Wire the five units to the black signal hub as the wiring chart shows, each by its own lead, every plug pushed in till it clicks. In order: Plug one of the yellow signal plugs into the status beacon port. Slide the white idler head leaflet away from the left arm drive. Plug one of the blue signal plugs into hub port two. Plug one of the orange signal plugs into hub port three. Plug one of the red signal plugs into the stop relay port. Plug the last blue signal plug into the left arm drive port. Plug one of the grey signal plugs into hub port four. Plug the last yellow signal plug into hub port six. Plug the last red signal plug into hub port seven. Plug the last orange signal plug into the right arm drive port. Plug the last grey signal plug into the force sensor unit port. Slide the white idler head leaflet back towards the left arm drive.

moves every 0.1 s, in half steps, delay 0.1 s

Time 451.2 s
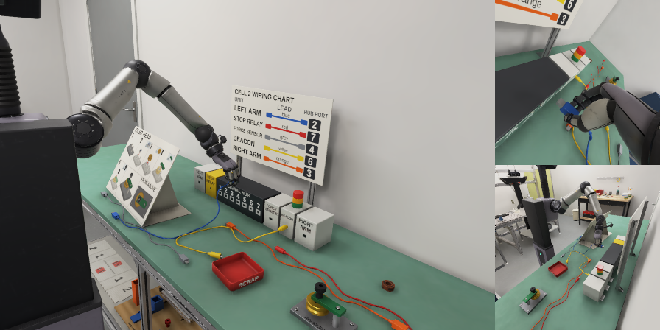C519 R490615528514598513572499431012t514527604i518552606m503551606r489545602e412522521

R434550571t500512496i499492497m501494498
R437550567500500500500m501495498
R446552557t500513496
R465552539
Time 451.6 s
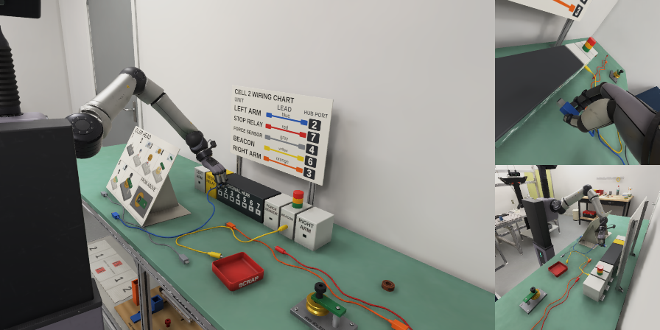C519 R479624540514598513572499430012t514526604i518551605m503550606r490544602e406529527

R482552524
R496550513
R503548507
R505540503
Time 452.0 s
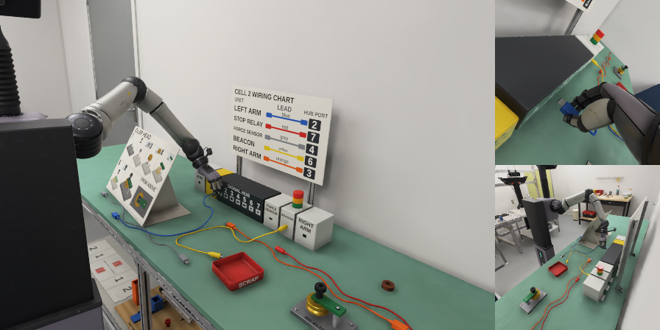C519 R477634544514598513572499430012t514526604i518551605m503550606r490544602e407537531

R502528502
R500514500
hold
hold
